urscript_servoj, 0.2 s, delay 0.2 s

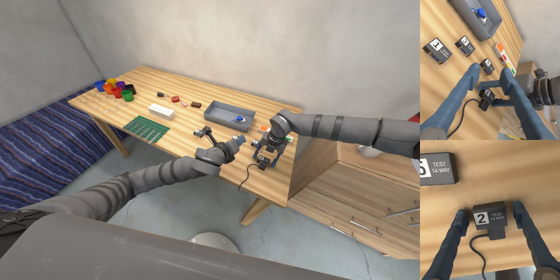R joints 89 37 -112 97 -117 81 -121, 524 -185 822, 0 0 -100, -36 -93 1, 78. L joints 32 21 -60 131 27 -97 127, 501 -31 957, 80 -36 -48, 7 -74 67, 35. Camera 96 14 1423, 64 12 -76, 18 -98 0
servoj([1.5498, 0.6470, -1.9485, 1.6986, -2.0413, 1.4105, -2.1078]) # right
rq_move(94) # right
servoj([0.5579, 0.3751, -1.0525, 2.2854, 0.4698, -1.6928, 2.2082]) # left
rq_move(183) # left

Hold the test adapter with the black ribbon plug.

servoj([1.5430, 0.6455, -1.9496, 1.6966, -2.0460, 1.4032, -2.1024]) # right
rq_move(176) # right
